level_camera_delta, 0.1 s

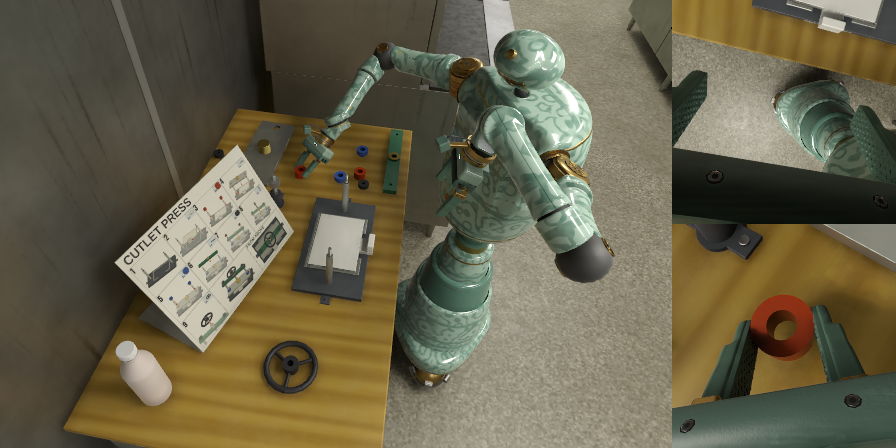R -91 1066 1171, -59 69 -42, -58 0 82, 42. L 265 712 717, -33 94 5, 16 0 99, 110. Base. Camera 2051, 2 76 65, 100 -3 0

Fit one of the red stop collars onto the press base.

R519465489500494500490 L500500500 B500500500
